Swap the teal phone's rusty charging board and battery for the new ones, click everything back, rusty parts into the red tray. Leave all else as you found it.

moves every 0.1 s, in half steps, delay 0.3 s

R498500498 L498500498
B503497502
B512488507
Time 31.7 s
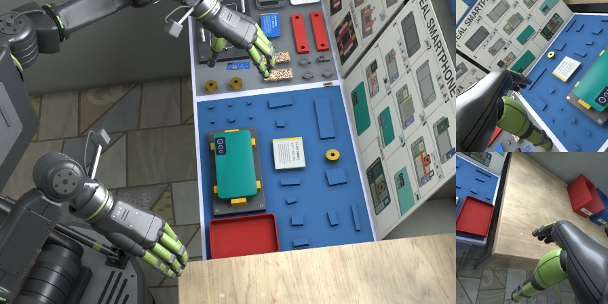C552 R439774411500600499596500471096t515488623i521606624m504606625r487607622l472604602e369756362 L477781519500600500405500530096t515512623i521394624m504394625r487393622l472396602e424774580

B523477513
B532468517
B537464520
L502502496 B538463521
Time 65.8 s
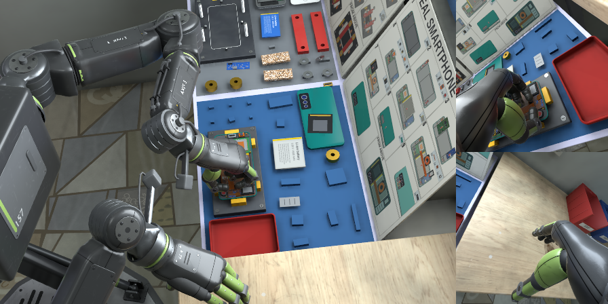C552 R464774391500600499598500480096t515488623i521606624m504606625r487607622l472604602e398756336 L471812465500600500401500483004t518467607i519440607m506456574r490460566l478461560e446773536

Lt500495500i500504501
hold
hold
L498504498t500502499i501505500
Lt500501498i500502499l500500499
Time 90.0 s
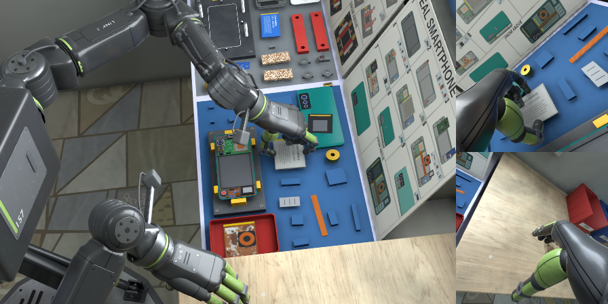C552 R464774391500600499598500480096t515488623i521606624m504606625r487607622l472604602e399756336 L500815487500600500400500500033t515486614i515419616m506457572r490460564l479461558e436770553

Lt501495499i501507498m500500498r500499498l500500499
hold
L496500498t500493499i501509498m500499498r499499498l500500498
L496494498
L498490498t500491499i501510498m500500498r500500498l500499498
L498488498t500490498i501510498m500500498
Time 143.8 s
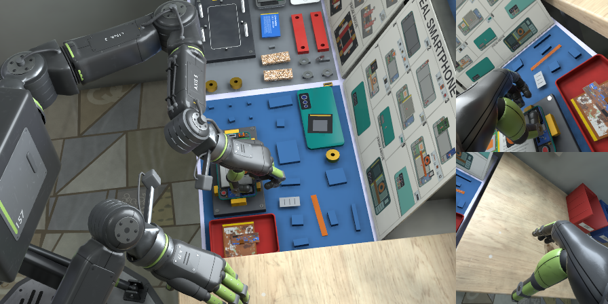C552 R464774391500600499598500480096t515488623i521606624m504606625r487607622l472604602e399757336 L483812463505600500400505491014t516473605i517432608m506457574r490460566l478461560e446768536

hold
hold
L500500500t501497502i500505500
L500486500
L500478498t500496500i500505500e496486506
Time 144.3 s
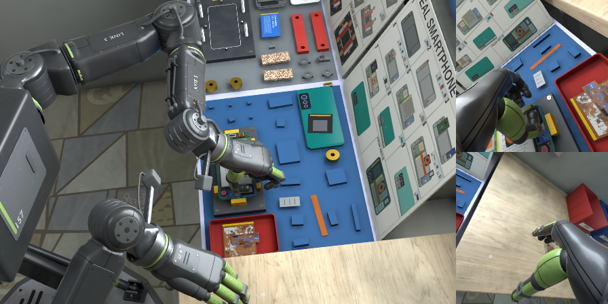C552 R464774391500600499598500480096t515488623i521606624m504606625r487607622l472604602e399757336 L483812464505600500400505492014t516473605i517432608m506457574r490460566l478461560e446768536

L500474496t500497500e496482506
L522480489500496500500i500502500
L551488484500490502500t500501500
L577494476500486504500t501500499i501504499m500500499r500500499l501500499
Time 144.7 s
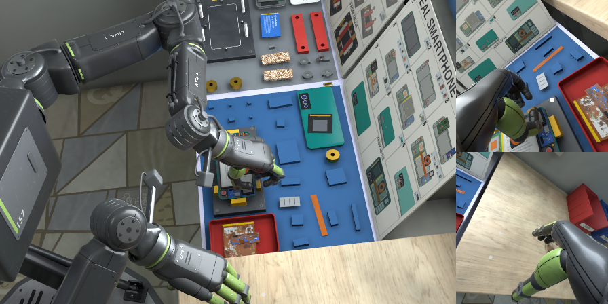C552 R464774392499600499598500480096t515488623i521606624m504606625r487607622l472604602e399757336 L484809464505600500400505491008t517470606i518437608m506457574r490460566l478461560e446766536

L589500474498482504500t500499500i500501500m499500500r500500501l501500500
L587516474498480502500t500498499i500502499m500500499r500501500
L575532479498482502500t500499500i500498500m500500501r500500501e514510445
L547540486500486502500e506514466
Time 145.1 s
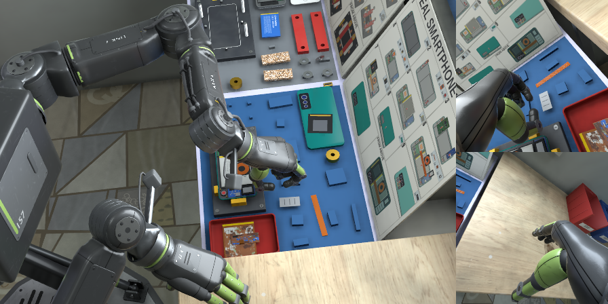C552 R464774391500600499598500480096t515488623i521606624m504606625r487607622l472604602e399757336 L497807460502600501401502483006t518469606i518440608m506457574r490460565l479461559e448765530

L520538493500490500500
L504526498
hold
hold
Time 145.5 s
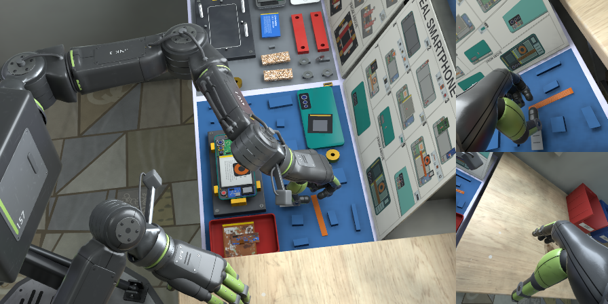C552 R464775391499600499598500480096t515488623i521606624m504606625r487607622l472604602e399757336 L511814456499600500404499471005t518467606i518439608m506457574r490460566l479461560e451766517

hold
L500506498500506500500
L502512498500510500500
L502514500
L500512500500502498500
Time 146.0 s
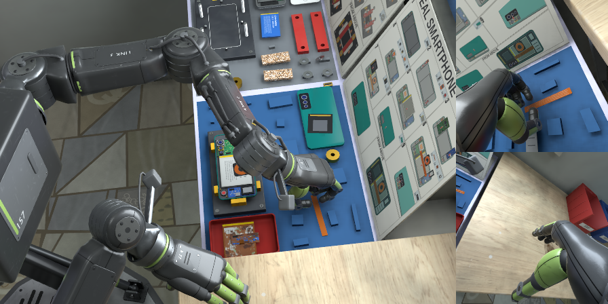C552 R464774391500600499598500480096t515488623i521606624m504606625r487607622l472604602e399757336 L511816456499600500405499470005t518467606i518438608m506457575r490460566l479461560e451768516

hold
hold
hold
Lt500495500i500505500
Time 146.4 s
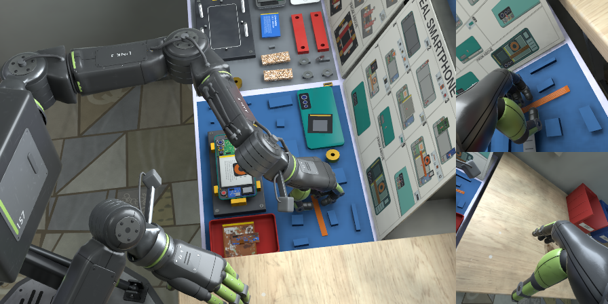C552 R464774391500600499598500480096t515488623i521606624m504606625r487607622l472604602e399757336 L512819456500600500403500474005t518467606i518438608m506457575r490460566l479461560e451770517

hold
Li500505500
Lt500502500i500501500
Lt500501498i500502498m500500499r500500499l500500499
Lt500499498i500503498m500500497r500500497l500500497
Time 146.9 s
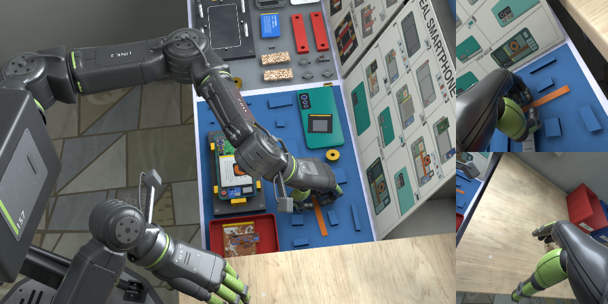C552 R464774391500600499598500480096t515488623i521606624m504606625r487607622l472604602e399757336 L512819456500600500403500475000t518464606i518442608m506457575r490460566l479461560e451770518

Lt500498499i500503499m500500497
Lm500500497r500500497l500500497
Lm500500497r500500497
Lt500497499i500503499m500500497r500500497l500500498
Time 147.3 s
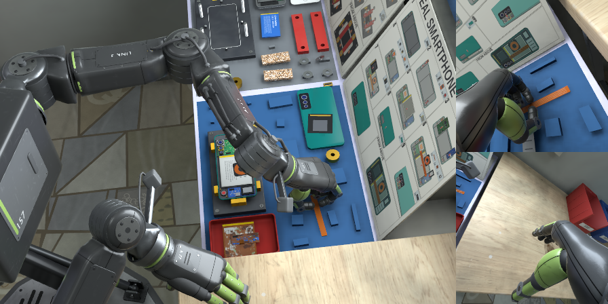C552 R464774391500600499598500480096t515488623i521606624m504606625r487607622l472604602e399757336 L512819456500600500403500474000t518465606i519443607m506457572r490460564l479461558e451770518

Lm500500497r500499498l500499498
Lr500499498
hold
hold
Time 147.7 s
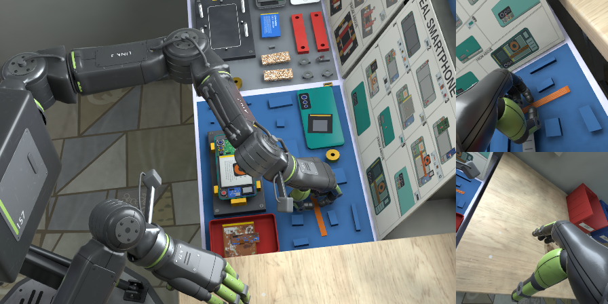C552 R464774391500600499598500480096t515488623i521606624m504606625r487607622l472604602e399757336 L512819456500600500403500474000t518465606i518443608m506457569r490460561l479460555e451770518

L496498498
L498494498
L498490498
L498486498
L498482498
L498484498
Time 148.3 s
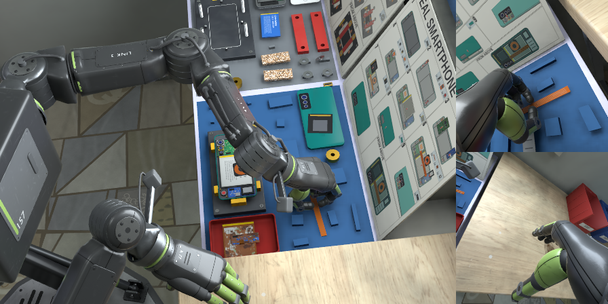C552 R464774391500600499598500480096t515488623i521606624m504606625r487607622l472604602e399757336 L512819456500600500403500474000t518465606i518443608m506457567r490459559l478460554e451770518

hold
hold
hold
L492476502
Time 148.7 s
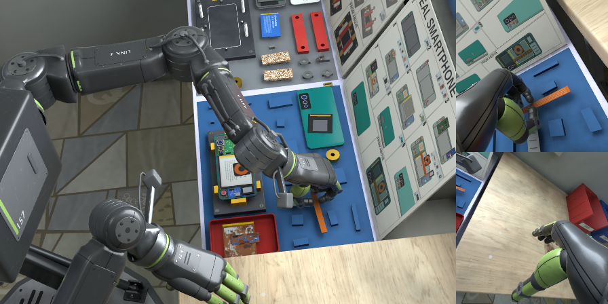C552 R464774391500600499598500480096t515488623i521606624m504606625r487607622l472604602e399757336 L512815456500600500403500475000t517465606i518443608m506457567r490459559l478460554e451768517

L482452507500502500500
L457454524
L430470541500504500500e483486571
L414482550500504500500e476490583
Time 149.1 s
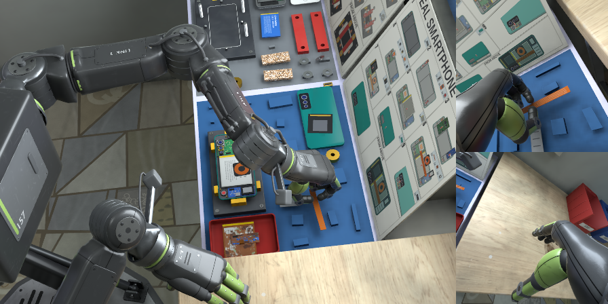C552 R464774391499600499598500480096t515488623i521606624m504606625r487607622l472604602e399757336 L511813456500600500403500474000t517465606i518443608m506457567r490459559l478460554e451768518

L408490552500504502500
L408500552500504502500
L410506552502504502500
L412510550502504502500
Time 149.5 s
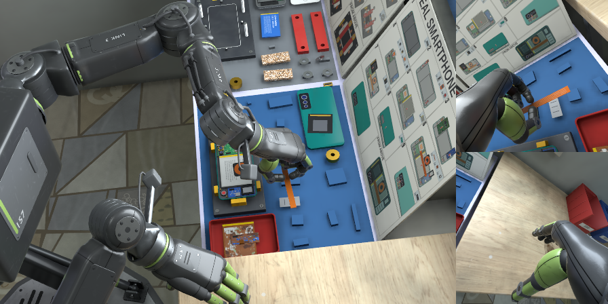C552 R464774392500600499598500480096t515488623i521606624m504606625r487607622l472604602e399756336 L496806466501600499403501477000t517465606i518443608m506457567r490459559l478460554e448764531

L418512546500504502500e459506568
L437518533500504502500e464506556
L461520520
L480514507
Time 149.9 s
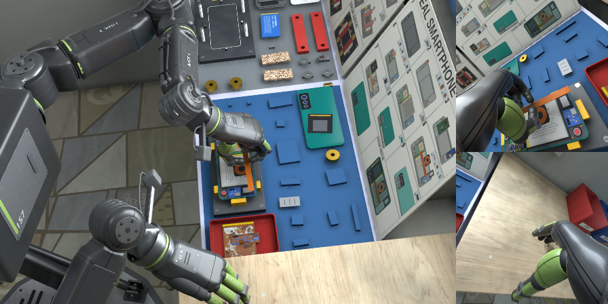C552 R464774391499600499598500480096t515488623i521606624m504606625r487607622l472604602e399757336 L477807478501600499402501480000t517465606i518443608m506457567r490459559l478460554e441765546

hold
hold
L498500498
Li501504498m500499499r500499499
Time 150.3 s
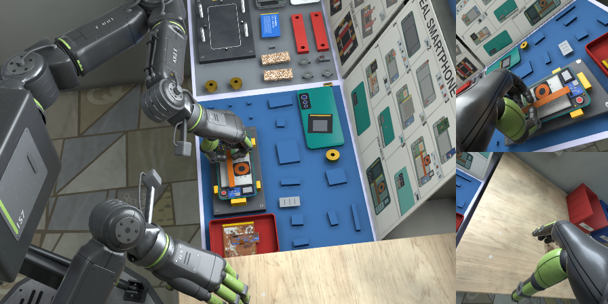C552 R464774391499600499598500480096t515488623i521606624m504606625r487607622l472604602e399757336 L470810482500600499402500482000t517465606i518443608m506457567r490459559l478460554e437766552

L498504498
L498508496
L496508496500502500500
L496508498
hold
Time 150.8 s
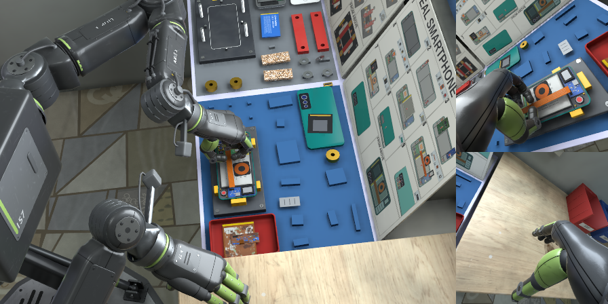C552 R464774391500600499598500480096t515488623i521606624m504606625r487607622l472604602e399757336 L470810482500600500402500482001t517465606i519444608m506456566r490458559l478460554e437766552

Lt500498500
hold
Li500501500
Lt500497501i500502501m500501508r500502507l500501506
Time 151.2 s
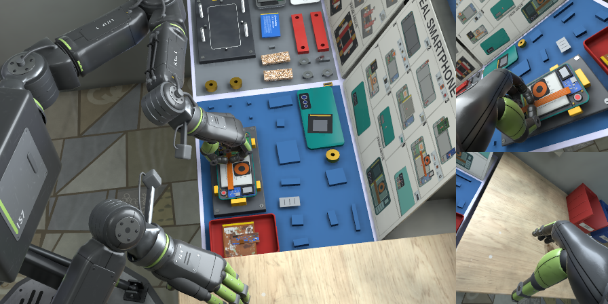C552 R464774391500600499598500480096t515488623i521606624m504606625r487607622l472604602e399757336 L469812482500600500402500483000t518463605i519447606m506456566r490458559l478460554e437767552

Lt500502501i499497502
Lt500507501i499491501
Lt500507501
Lt500504500i499493500
hold
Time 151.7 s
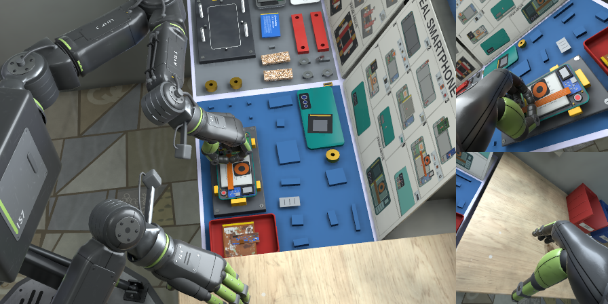C552 R464774391500600499598500480096t515488623i521606624m504606625r487607622l472604602e399757336 L469812482500600500402500483000t518461606i519447607m506457572r490460564l478461559e437767552

Li500499500
Li500501500
L498498498
hold
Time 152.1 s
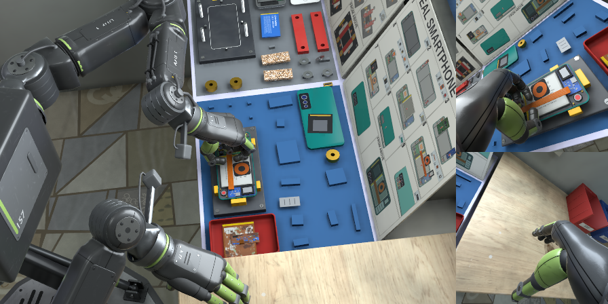C552 R464774391500600499598500480096t515488623i521606624m504606625r487607622l472604602e399757336 L469812482500600500402500483005t518467606i518438608m506457574r490460566l478461560e437767552

L498492498
L498486498
L504490490502500498500
L509498480502500496500
L511500475502500494500
L511500475502500494500
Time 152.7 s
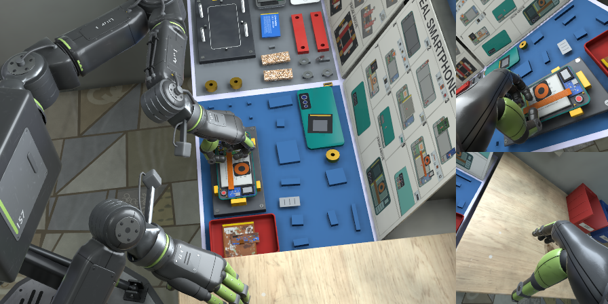C552 R464774391500600499598500480096t515488623i521606624m504606625r487607622l472604602e399757336 L470810482500600500402500483005t518468606i518439608m506457574r490460566l478461560e437767552

L507502484
L504500492500500496500
hold
L496500498500500500500
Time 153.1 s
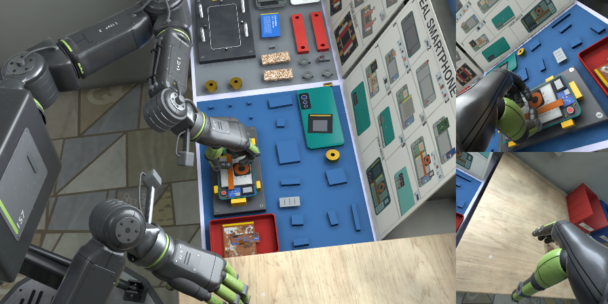C552 R464774391500600499598500480096t515488623i521606624m504606625r487607622l472604602e399757336 L472810477503600501402504483005t518468606i518439608m506457574r490460566l478461560e440767548

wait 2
L498502498
L498508498
L498510498
L498508498
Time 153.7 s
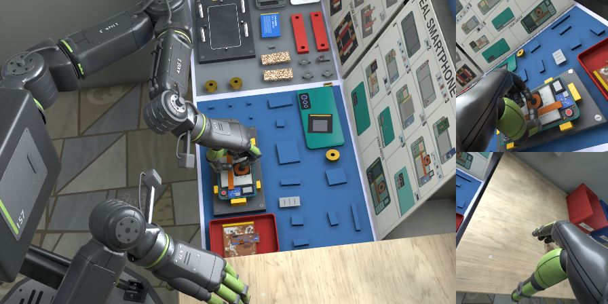C552 R464774391500600499598500480096t515488623i521606624m504606625r487607622l472604602e399757336 L473810477505600501402505483005t518468606i518439608m506457574r490460566l478461560e440767547

L498508498
L498512498
L498516498
L498518500t501501502
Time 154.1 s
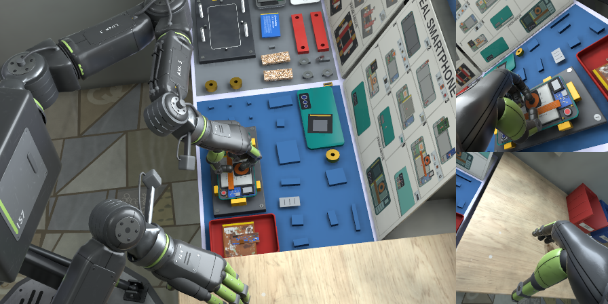C552 R464774391500600499598500480096t515488623i521606624m504606625r487607622l472604602e399757336 L473812476505600501402505483005t517467606i518439608m506457574r490460566l478461560e440768547

L498518500
Lt501501503i500500501
hold
Lt501502504
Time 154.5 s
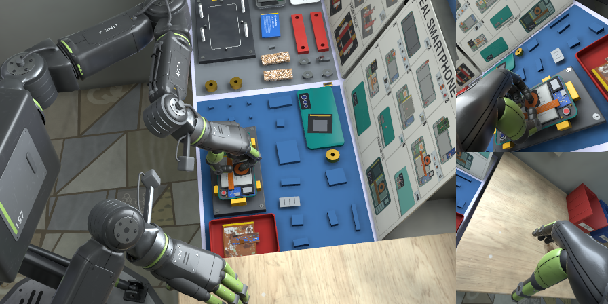C552 R464774391500600499598500480096t515488623i521606624m504606625r487607622l472604602e399757336 L473812476505600500402505483004t517467604i518439607m506457574r490460566l478461560e440768547

Lt501504504i499497502
L498506500t501508504i498494502
L498490500t501509504i498493502
L498480498t501509503i499493501
L496476496i500498500
L506480490500512500500t499499498i500501499
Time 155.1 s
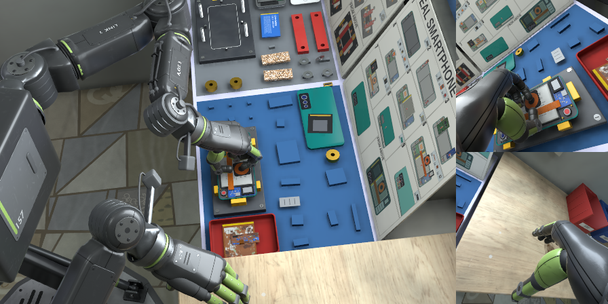C552 R464774391499600499598500480096t515488623i521606624m504606625r487607622l472604602e399757336 L473812477505600500402505483008t518469607i517435608m506457574r490460566l478461560e440768547

L521488481500526500500t499497498i500502499e489492517
L529494477502540500500i500502499
L529496475502554500500t500498499
L529496477500560500500
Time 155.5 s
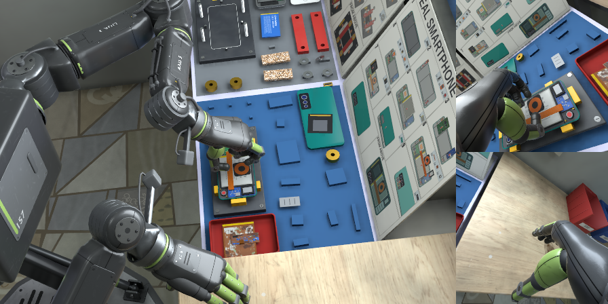C552 R464774391500600499598500480096t515488623i521606624m504606625r487607622l472604602e399757336 L475808475504600500401504489016t518475608i517432608m506457574r490460566l478461560e440766547

L527496477500560500500
L527498477500560502500
L529498477500560502500
L529500477500560500500
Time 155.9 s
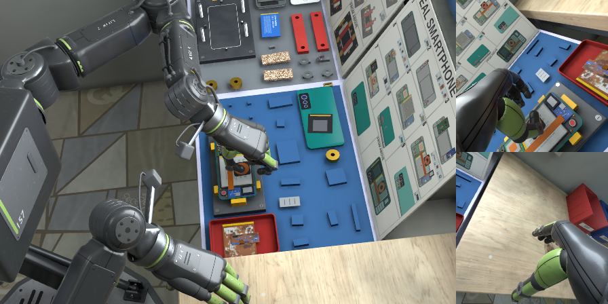C552 R464774391500600499598500480096t515488623i521606624m504606625r487607622l472604602e399757336 L482807470503600500404503529012t517472606i517433608m506457574r490460566l478461560e438766550

Re513496511 L527502477500560500500e504506494
L527504477500560500500
L527506477500560500500
L525514477500560500500
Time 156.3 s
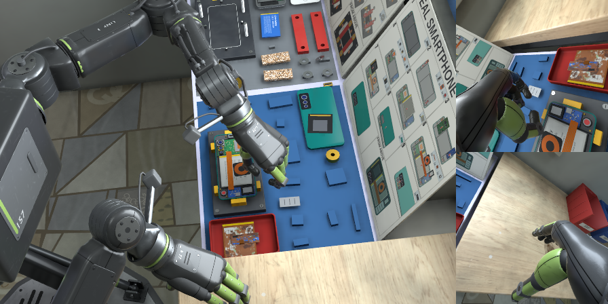C552 R464774391500600499598500480096t515488623i521606624m504606625r487607622l472604602e399757336 L488807465502600500427501568012t517472606i517433608m506457574r490460566l478461560e438768550

L521522481500560500500
L513528487500556500500
L506530492500548500500
L502520494500530500500
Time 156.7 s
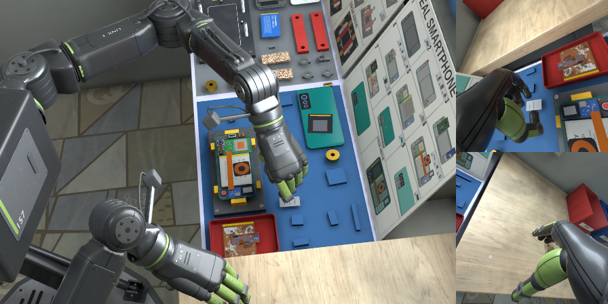C552 R464774391500600499598500480096t515488623i521606624m504606625r487607622l472604602e399757336 L494810460500600500465501594012t517472606i517433608m506457574r490460566l478461560e442770544

L500508496500512500500
hold
L496500498
hold
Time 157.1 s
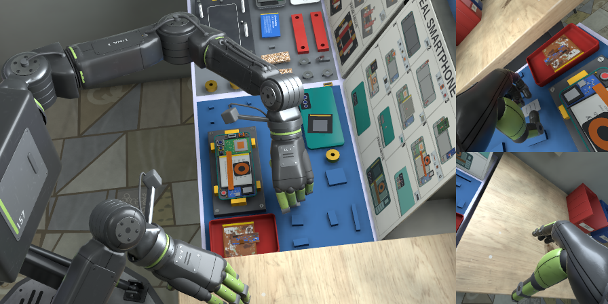C552 R464774391499600499598500480096t515488623i521606624m504606625r487607622l472604602e399757336 L496815459499600499493501600012t517472606i517433608m506457574r490460566l478461560e446775536

L498504496502502500500
L498510494502508500500
L498514494
L498514498
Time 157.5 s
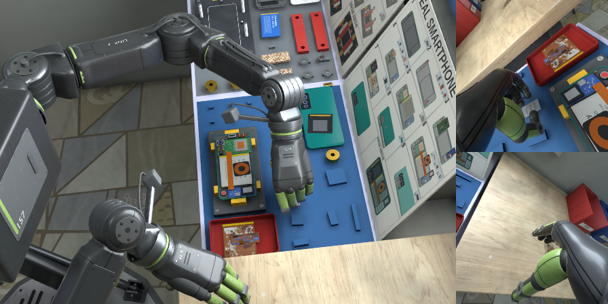C552 R464774391500600499598500480096t515488623i521606624m504606625r487607622l472604602e399757336 L496815459499600499494501600012t517472606i517433608m506457574r490460566l478461560e446775536

hold
L498502498
L498500498
hold
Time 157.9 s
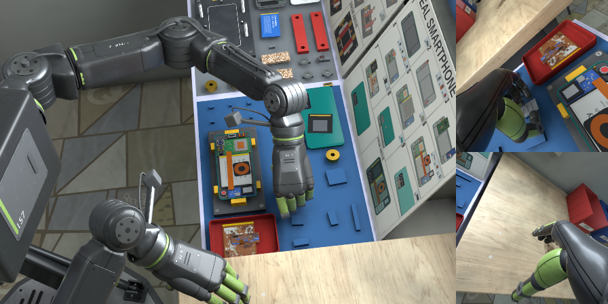C552 R464774391500600499598500480096t515488623i521606624m504606625r487607622l472604602e399757336 L496818458499600500497500600012t517472606i517433608m506457574r490460566l478461560e446776534

Lt500499500i500502500
Lt500497500i500505500
Lt500496500
L496498500i500505500
Lt500497500i500503500
Lt500501499i500502499l501500499
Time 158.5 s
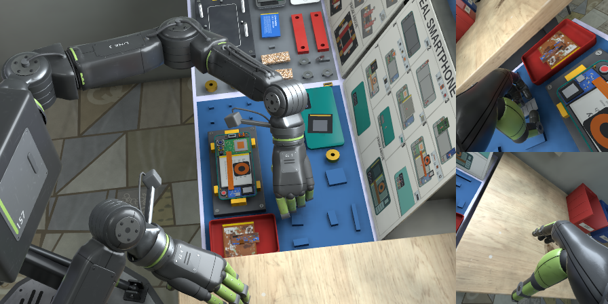C552 R464774391500600499598500480096t515488623i521606624m504606625r487607622l472604602e399757336 L496818458499600500497500600010t517471606i517435608m506457574r490460566l478461560e446777534

L498500498t501499498i501503497m500500497r500499498l501500498
Li501503498r500500497l501500497
Lt500497499i500503499m500500497r500500497
Lm500500497r500500497l500500498
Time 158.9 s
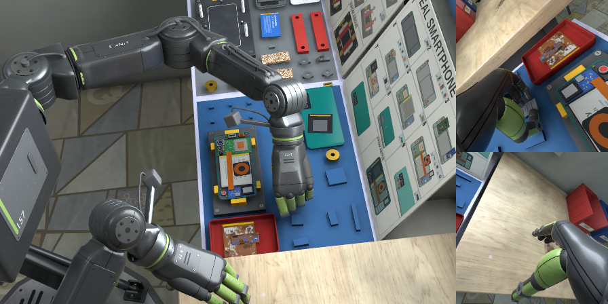C552 R464774391500600499598500480096t515488623i521606624m504606625r487607622l472604602e399757336 L496818458499600500497500600007t517469607i518438609m506457574r490460566l479461560e446777535

Lm500500497l500500498
Li501504499m500500497r500499498l500500498
hold
hold
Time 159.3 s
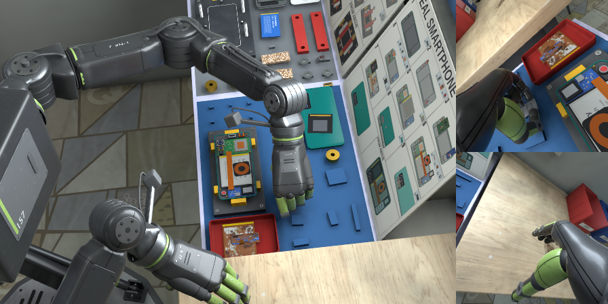C552 R464774391500600499598500480096t515488623i521606624m504606625r487607622l472604602e399757336 L496818458499600500497500600007t518469606i518438608m506457570r490460562l479460557e446777534

L498498498m500499499r499499499l500499499
L498496498
L498492498
L498490498
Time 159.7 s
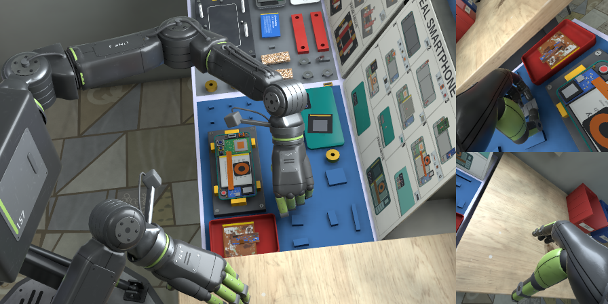C552 R464774391500600499598500480096t515488623i521606624m504606625r487607622l472604602e399757336 L496818458499600500497500600007t518469606i518438608m507457567r491459560l479460555e446777534

L496486498
L496482498e500490502
L498486498e498490504
L498494498
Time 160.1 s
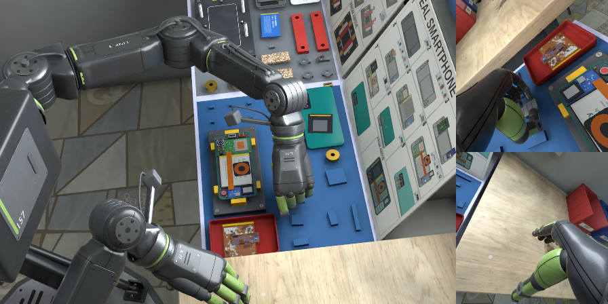C552 R464774391500600499598500480096t515488623i521606624m504606625r487607622l472604602e399757336 L496817458499600500497500600007t518469606i518438609m506456566r490459559l478459554e446776534

hold
hold
L488478501
L472460503
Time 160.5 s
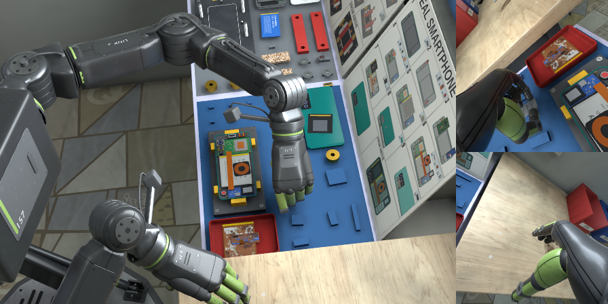C552 R464775391499600499598500480096t515488623i521606624m504606625r487607622l472604602e399757336 L496814458499600500497500600007t518469606i518438609m506456566r490459559l478459554e447774534

L442464507
L412480510500498500500
L400494513
L402506512500498500500e463502562
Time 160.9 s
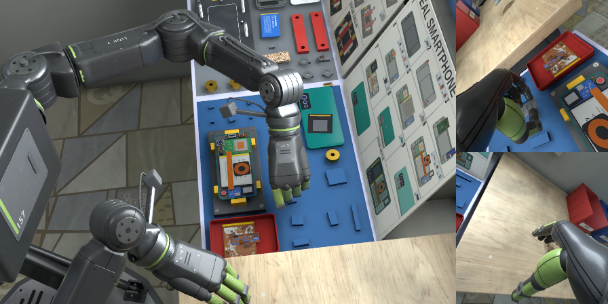C552 R464774391499600499598500480096t515488623i521606624m504606625r487607622l472604602e399757336 L494810459499600500497500600007t518469606i518438609m506456566r490459559l478459554e446772536

L424512507e470502545
L450514504500498502500e479506529
L476510501e487504519
Le492506510
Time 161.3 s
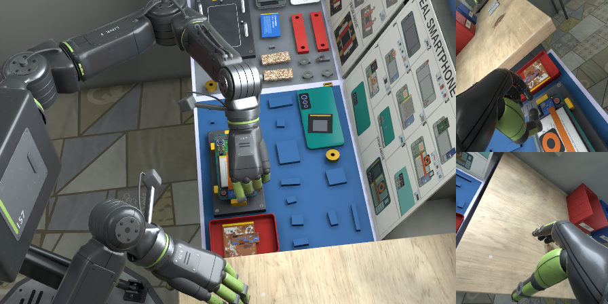C552 R464774391500600499598500480096t515488623i521606624m504606625r487607622l472604602e399757336 L474808462500600500496500600007t518469606i518438609m506456566r490459559l478459554e439772549

L498500498
hold
hold
hold
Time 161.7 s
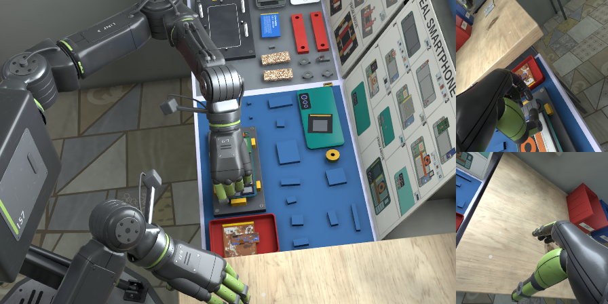C552 R464774391499600499598500480096t515488623i521606624m504606625r487607622l472604602e399757336 L467810463500600500495500600007t518469606i518438609m506456566r490459559l478459554e437772552

L498504498500502500500
L498508498
L498510498500502500500
L498508498
L498504498
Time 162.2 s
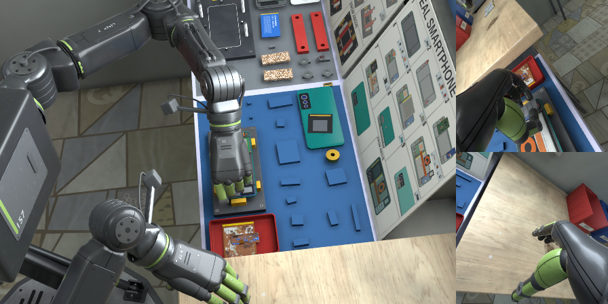C552 R464774391500600499598500480096t515488623i521606624m504606625r487607622l472604602e399757336 L468810462499600500495500600007t518469606i518438609m506456566r490459559l478459554e437772552

hold
hold
Lt500499500i500502499
Lt499500500i500501500
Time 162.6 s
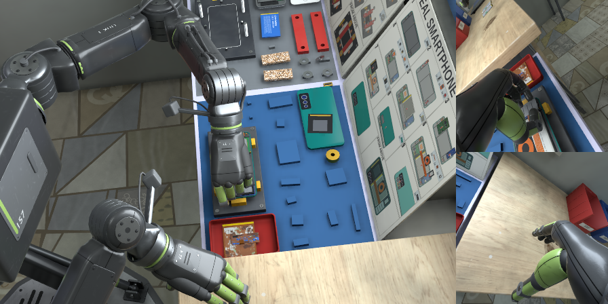C552 R464774391500600499598500480096t515488623i521606624m504606625r487607622l472604602e399757336 L468812462499600500496500600007t518469606i518438609m506456566r490459559l478459554e437773552

Lt500502500i500498500
Lt500505500i500495500
hold
Lt500502500i500496500
Lt500499500i499499500m500501504r500500502l500500502
